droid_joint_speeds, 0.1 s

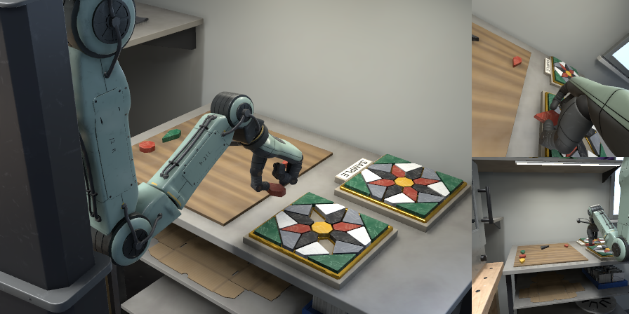R joints 14 -3 125 -13 -87 18, 510 -132 77, 0 0 -100, 82 -58 0, 15, tips 22 32 130, 24 78 131, 8 53 76, -13 51 67. Torso joints 735. Base. Camera -633 -633 821, 78 41 -47, 47 -88 1

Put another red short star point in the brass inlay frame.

[0.05, 0.15, -0.15, -0.33, -0.16, 0.55, 1.00, 0.000, 0.000, 0.000, 0.000, 0.000, 0.000, 0.000, 0.000, 0.000, 0.000, 0.000, 0.000, 0.000, 0.000, 0.000, 0.00]
